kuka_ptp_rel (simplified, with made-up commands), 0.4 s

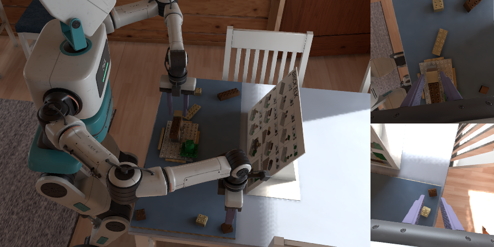R joints 91 47 -95 67 -87 86 -157, 565 -366 110, 0 1 -100, -4 -100 -1, 45. L joints 96 28 -99 112 -88 82 -13, 386 77 108, 0 0 -100, 99 -11 0, 46. Torso joints 297. Base. Camera 438 -1028 1224, -1 68 -73, 100 3 1

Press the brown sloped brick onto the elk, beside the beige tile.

R: PTP_REL {A1 -0.04, A2 0.09, A3 0.00, A4 -0.30, A5 -0.12, A6 -0.07, A7 -1.15}
